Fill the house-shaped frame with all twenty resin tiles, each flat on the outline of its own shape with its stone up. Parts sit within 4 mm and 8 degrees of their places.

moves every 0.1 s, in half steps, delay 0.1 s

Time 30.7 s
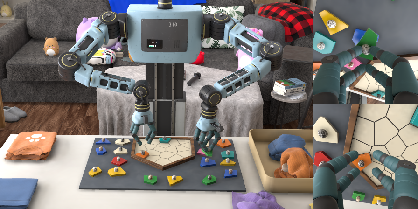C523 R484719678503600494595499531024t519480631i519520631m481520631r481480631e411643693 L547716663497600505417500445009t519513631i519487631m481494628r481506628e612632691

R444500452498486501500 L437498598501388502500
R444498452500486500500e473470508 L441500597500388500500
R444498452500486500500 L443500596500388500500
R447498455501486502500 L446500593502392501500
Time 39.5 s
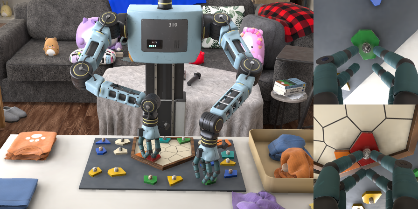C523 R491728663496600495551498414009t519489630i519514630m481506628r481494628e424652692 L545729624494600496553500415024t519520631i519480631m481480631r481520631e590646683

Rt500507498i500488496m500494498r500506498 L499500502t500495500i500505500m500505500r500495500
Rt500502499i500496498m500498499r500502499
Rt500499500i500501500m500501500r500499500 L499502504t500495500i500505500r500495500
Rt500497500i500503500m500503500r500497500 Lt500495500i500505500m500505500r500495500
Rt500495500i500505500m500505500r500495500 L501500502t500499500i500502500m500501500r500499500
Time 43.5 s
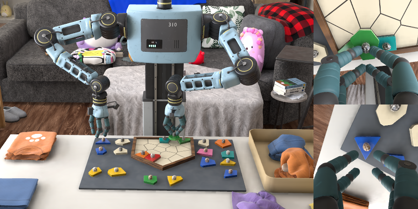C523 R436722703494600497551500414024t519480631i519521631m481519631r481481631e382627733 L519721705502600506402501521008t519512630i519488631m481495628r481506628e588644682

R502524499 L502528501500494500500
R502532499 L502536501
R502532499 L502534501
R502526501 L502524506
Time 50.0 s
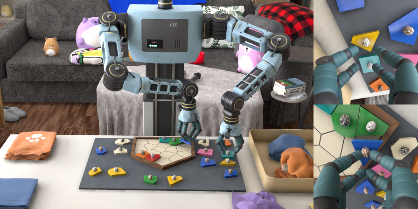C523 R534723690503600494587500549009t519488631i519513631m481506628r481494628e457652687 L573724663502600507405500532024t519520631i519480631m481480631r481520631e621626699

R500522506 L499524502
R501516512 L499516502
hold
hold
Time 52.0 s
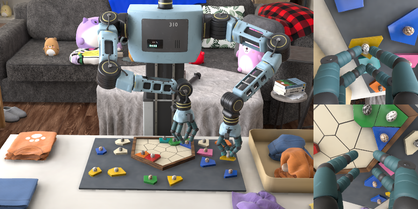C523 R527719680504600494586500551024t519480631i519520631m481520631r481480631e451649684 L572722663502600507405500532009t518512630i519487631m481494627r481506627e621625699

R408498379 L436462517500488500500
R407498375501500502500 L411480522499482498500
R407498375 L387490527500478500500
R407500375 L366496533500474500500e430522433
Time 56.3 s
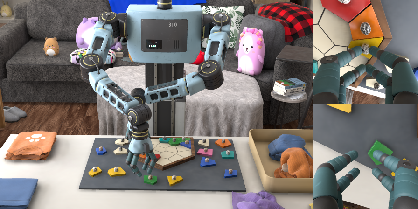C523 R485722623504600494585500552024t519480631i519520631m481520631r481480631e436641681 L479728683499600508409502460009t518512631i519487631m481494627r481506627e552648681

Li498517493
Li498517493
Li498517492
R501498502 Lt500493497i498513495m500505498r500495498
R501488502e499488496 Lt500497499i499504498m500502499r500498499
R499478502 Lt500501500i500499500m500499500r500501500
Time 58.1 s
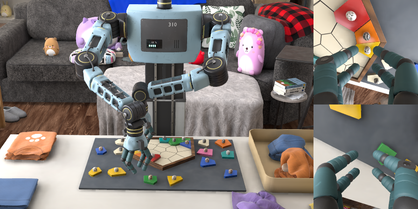C523 R480719623504600494585500552024t519480631i519520631m481520631r481480631e431639681 L483719676498600507408501462024t518520631i519480631m481481631r481519631e558643678

R487498504 L586498381499512502500
R487498504 L587498378499512502500
R487498504 L587500378498512501500
R488498503 L585500379498514501500
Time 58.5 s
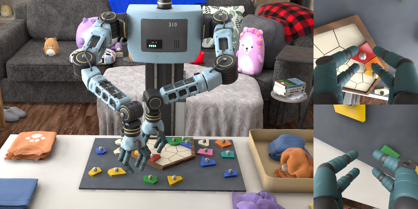C523 R478719623504600494585500552024t519480631i519520631m481520631r481480631e429639682 L497719657498600508405501468024t518520631i519480631m481481631r481519631e567640676

R490498503 L580500389498512501500
R492500502 L570504404498510501500
R495510504 L552512428498508501500
R495520504 L534518452
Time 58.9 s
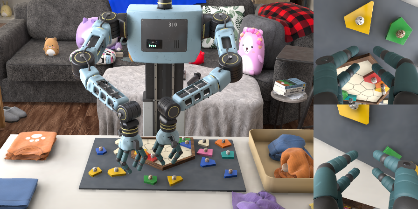C523 R476719623504600494585500552024t519480631i519520631m481520631r481480631e427639682 L510719637498600508403500475024t518520631i519480631m481481631r481519631e570638675

R497518503 L520516475
R499510502 L510508491498502499500
hold
hold
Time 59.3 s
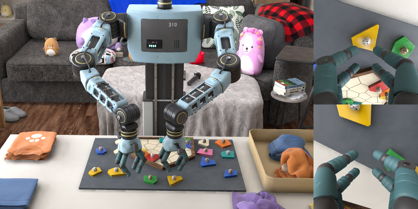C523 R475722623504600494585500552024t519480631i519520631m481520631r481480631e428640683 L515722631498600507403500477024t518520631i519480631m481481631r481519631e569639675

hold
hold
hold
L499498504
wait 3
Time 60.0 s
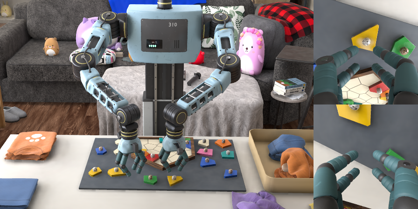C523 R475722623504600494585500552024t519480631i519520631m481520631r481480631e428640683 L515722631499600507403500478024t518520631i519480631m481481631r481520631e569639675

L500512500
L500526500
L498536501
L500534500
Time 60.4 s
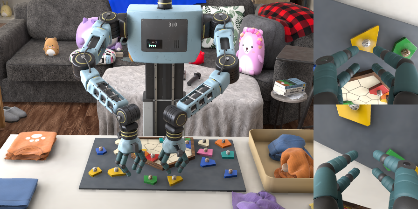C523 R475722623503600494585500552024t519480631i519520631m481520631r481480631e428640683 L514725631499600507402500478024t518520631i519480631m481481631r481520631e567640676

L501526502
L501516502
L501506502498498501500
L501502504
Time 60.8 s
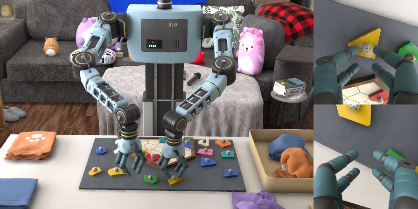C523 R475722623504600494585500552024t519480631i519520631m481520631r481480631e428640683 L514729630499600507403500478024t518520631i519480631m481481631r481520631e564642677

hold
hold
hold
L501500502t500496500i500505500m500505500r500495500
hold
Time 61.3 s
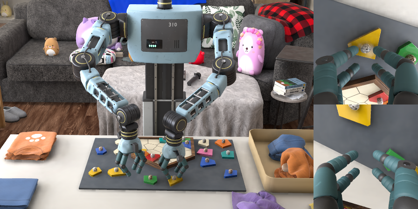C523 R475722623504600494585500552024t519480631i519520631m481520631r481480631e428640683 L514729631498600506403500477024t518520631i519480631m481481631r481519631e565643677

R501488504 Lt500496500i500505500
R503478503 Lt500496500i500505500m500505500r500495500
R507478502 Lt500496500i500505500m500504500r500496500
R509486502 Lt501500500i500502500m500501500r500499500
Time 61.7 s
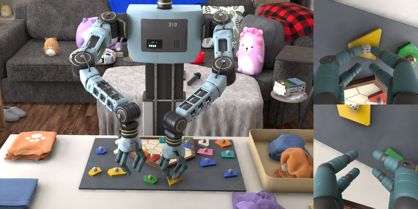C523 R476720623504600494585500552024t519480631i519520631m481520631r481480631e427639683 L514730630498600506403500477014t518515631i519485631m481486631r481514631e564643677

R515494502 Lt500496499i500507497m500505498r500495498
R517498501 L503496503t500492497i500513494m500511495r500489495
R521498502 L501478504t500490495i500516492m500514493r500486493
R524498503 L503456503i500515493m500510495r500490495
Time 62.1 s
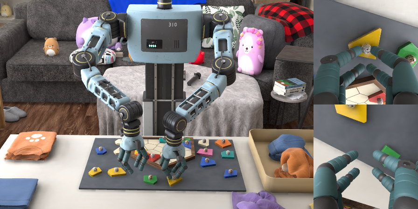C523 R478719623504600494585500552024t519480631i519520631m481520631r481480631e429639682 L514729630498600506403500477011t518514631i519487631m481493628r481507629e564643677

R528498502 L505438511500494500500t500489496i500516493m500509496r500491496
R530498502 L511434522500484500500
R530498502 L519444542500466500500
R528498502 L526460561500448500500
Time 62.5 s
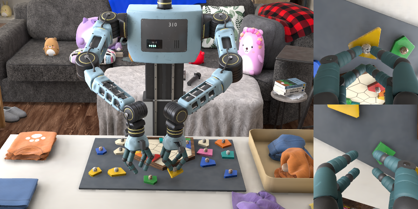C523 R482719623503600494585500552024t519480631i519520631m481520631r481480631e432639681 L515720632498600506404500472010t519514630i519487631m481494628r481506628e571639675

R528498502 L536478585502428499500
R528498502 L541490603502412499500
R530498502 L538496614502400501500
R528500502 L533498618502396501500
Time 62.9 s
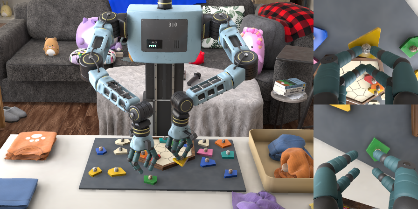C523 R487719623503600494585500552024t519480631i519520631m481520631r481480631e436640681 L521716646496600504424499435010t519514631i519487631m481494628r481506628e585636677

R528500502 L520500619502394501500
R526500503 L510500620504394499500e547518532
R523498501 L499500617504394499500e531524528
R520498503 L492502613504396499500e518530526
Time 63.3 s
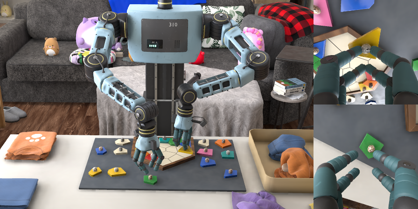C523 R492719623503600494585500552024t519480631i519520631m481520631r481480631e440640680 L524716665493600501475499403010t519514631i519487631m481494628r481506628e598639683

R517498501 L488510601502408501500
R513500502 L486516587502422499500
R509510502 L490524564502442499500
R505520503 L492526544502462499500
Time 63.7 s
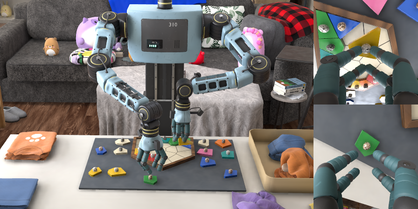C523 R495719623503600494585500552024t519480631i519520631m481520631r481480631e443640680 L522718682494600498527500404010t519514631i519487631m481494628r481506628e600644688

R502518501 L495520524502480499500
hold
R501502502
hold
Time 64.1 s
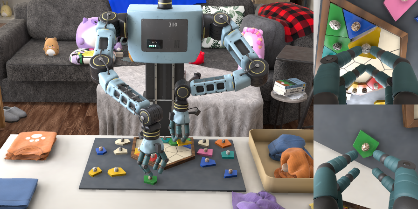C523 R496722623503600494585500552024t519480631i519520631m481520631r481480631e445642680 L522721686494600499538501408010t519514631i519487631m481494628r481506628e599648690

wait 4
R497498503
hold
hold
hold
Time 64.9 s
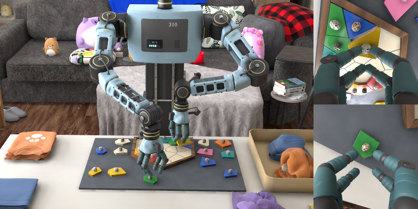C523 R495722623503600494585500552024t519480631i519520631m481520631r481480631e445642680 L522721686494600499538501408010t519514631i519487631m481494628r481506628e599648690

R500512500 L498508501497504503500
R502526499500498500500 L496516499495508504500
R502534499 L496522499
R501532502 L498520501
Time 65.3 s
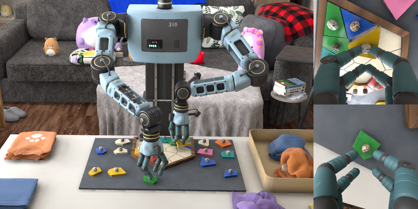C523 R495725623504600494585500553024t519480631i519520631m481520631r481480631e446643681 L521723685493600497536500407010t519514631i519487631m481494628r481506628e599649690

R501524502 L499520502
R499516502 L499522502
R499508502 L501518504
L502512508i501516494
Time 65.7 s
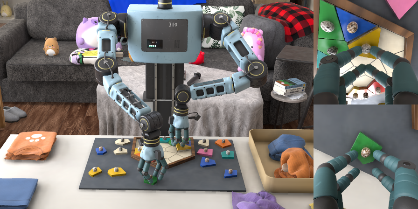C523 R496729623503600494585500553024t519480631i519520631m481520631r481480631e450645682 L521727685492600497535500406010t519514631i519487631m481494628r481506628e599650691

L502506508
Li501516493
Li501517493
Li501516493
Li501516493
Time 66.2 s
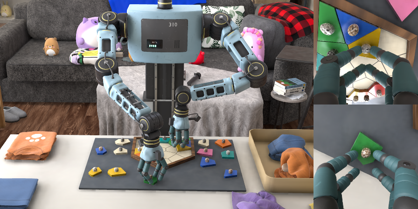C523 R496729622503600494585500553024t519480631i519520631m481520631r481480631e450645682 L521728686492600497535500406011t519514631i519487631m481494628r481506628e599651691

Li501516493
Rt500505500i500495500m500496500r500504500 Lt500495498i501508497m500504498r500496498
R499500502 Lt500501500i500501500m500499500r500499500
Rt500505500i500495500r500504500 Lt500502500i500498500m500498500r500502500
Rt500505500i500495500m500496500r500504500 Lt500504500i500496500m500496500r500504500
Rt500505500i500495500m500496500r500504500 Lt500505500i500494500m500492501r500509501
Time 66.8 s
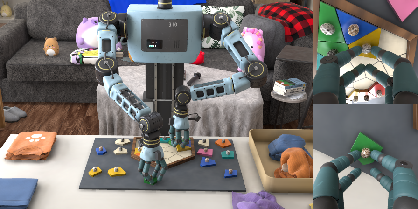C523 R496730622503600494585500553015t519485631i519516631m481516631r481484631e450645682 L521728686492600497535500406014t519516631i519486631m481492629r481507628e599651691

Rt500500499i500499500m500496500r500504500 Lt500505500i500493500m500491502r500510502
Rt500502499i500497499m500499500r500501500 L498488501t500502500i500494500m500492502r500509502
Rt500506497i500491496m500494497r500506497 L498466501i500495500m500494501
R499488502t500511496i500485494m500489495r500512495 L502452499i500499500m500496501r500504501
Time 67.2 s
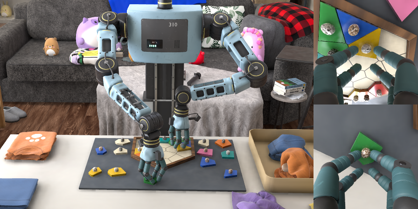C523 R496730622503600494585500553013t519486631i519514631m481513631r481487631e450645682 L521727686492600497535500406025t519521631i519479631m481484630r481517630e599651691

R499466502t500512496i500483493m500487494r500513494e483480491 L508450500500498500500i500501500e514474492
R500446508 L518462497500494500500i500502500
R500434521t500510496i500483493m500493497 L531478493500490500500
R500440542 L549492488500484500500
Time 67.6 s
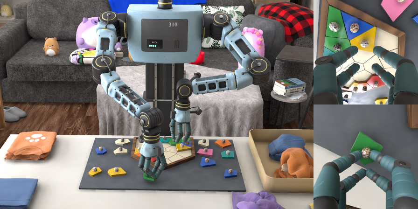C523 R496724623503600494585500553010t519488631i519514631m481506628r481494628e447643681 L523719685492600497537500407025t519520631i519479631m481481631r481520631e601647690

R501452566 L564498483500478500500
R502470599 L578500481501472498500
R502484627 L586500479501470498500
R502494648502498499500e430500518 L591500477499470498500
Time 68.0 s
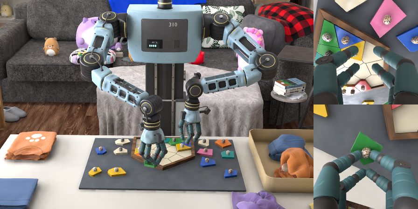C523 R496717634503600493585501553010t519488631i519514631m481506628r481494628e436639680 L534719682493600496549500413024t519520631i519480631m481481631r481520631e609644695

R503500660 L591498475499470498500
R505500665 L593498477499468498500
R505500667 L591498477500468500500
R503500666 L591500477500468500500
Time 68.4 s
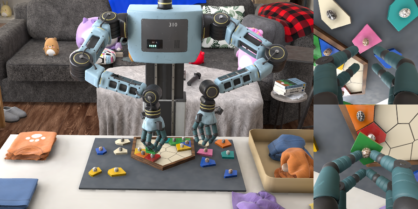C523 R497716660504600493584501553010t519488631i519514631m481506628r481494628e425640684 L550719678494600495564500423024t519520631i519480631m481481631r481520631e620638703

R504502663504498499500 L587500478501470498500
R503506651 L580500481501474498500
R504514632 L568502482499478498500
R502522606 L552508487499482498500
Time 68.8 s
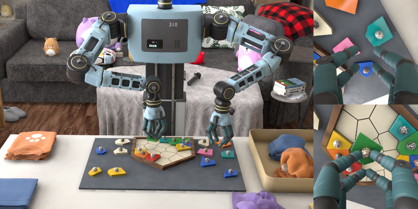C523 R497717686504600494584500554010t519488631i519514631m481506628r481494628e421644688 L565719674495600495576500435024t519520631i519480631m481481631r481520631e626632712

R501526575e511524509 L537516491499488498500
R501522546 L522518496499492498500e502494499
R499514523
hold
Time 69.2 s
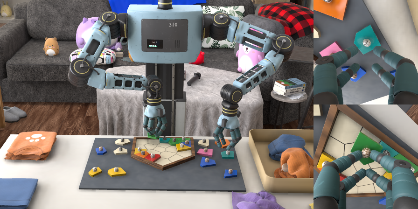C523 R498721698504600494584500554010t519488631i519514631m481506628r481494628e422649690 L571722672496600494580500440024t519520631i519480631m481481631r481520631e628631714

hold
R499500502 L499500502500500500500
hold
L498500501
R500512500500502500500 L495506497
R498524499499504498500 L494514495
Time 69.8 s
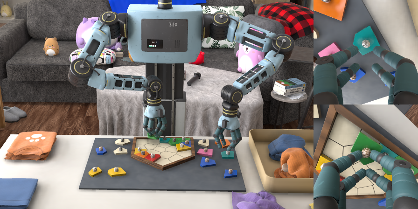C523 R498721699504600495584499554010t519488631i519514631m481506628r481494628e422649690 L571722672496600494581500441024t519520631i519480631m481481631r481520631e628630714

R498532499 L495518497
R498530499 L496520499
R501524502 L498524501
R502516506 L499526502
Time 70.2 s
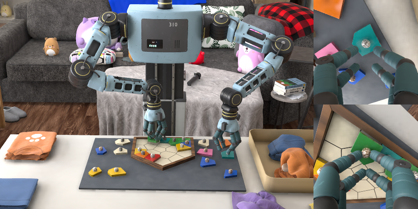C523 R498726698505600495585499553010t519488631i519514631m481506628r481494628e422651691 L571725671496600495581500441024t519520631i519480631m481481631r481520631e627632713

L499522502
R501502504 L499516502
L499508502
hold
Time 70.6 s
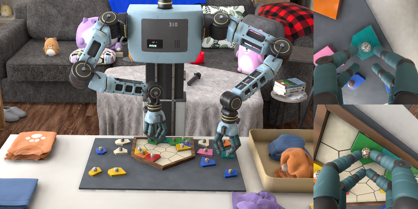C523 R498728699505600495585499553010t519488631i519513631m481506628r481494628e423652692 L570729671496600495581500441024t519520631i519480631m481481631r481520631e626634712

hold
hold
Rt500505499i500491497m500497499r500503499 L499500502t500491500i500505500m500504500r500496500
Rt500501500i500501500m500499500r500499500 L499502502
Rt500498500i500502500m500502500r500498500 Lt500496500i500505500m500504500r500496500
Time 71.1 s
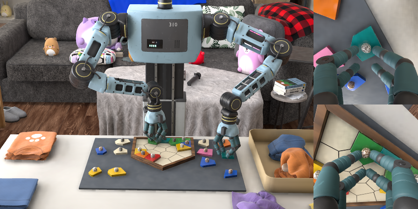C523 R498728699505600495585499553010t519487631i519514631m481507628r481494628e423652692 L570729671496600494581500441018t519516631i519482631m481482631r481518631e626634712

Rt500496500i500504500m500504500r500496500 Lt500497500i500505500m500504500r500496500
Rt500494500i500505500m500508501r500493501 Lt500501500i500499500m500504500r500496500
R499498502t500493500i500506500m500509502r500491502 Li500501500m500502500r500498500
R499478502t500494500i500505500m500508502r500492502 Lt500496498i500507497m500505498r500495498
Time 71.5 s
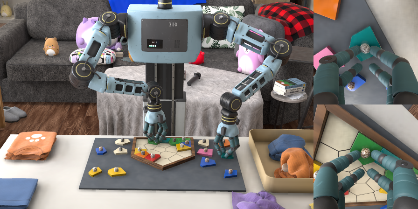C523 R498728699505600495585499553019t519483631i519518631m481512629r481489629e423652692 L570730672496600495581500441014t519514631i519484631m481487631r481514631e626634711

R498458501t500495500i500503500m500506502r500494502 L498496501t500491497i500514495m500510496r500490496
R496450499t500500501i500500499m500504501r500496501 L498476501t500489496i500517493m500514494r500486494
R493456496t500502500i500499500m500503501r500497501 L499454502
R489472491 L495438504500504500500t500489496i500516493
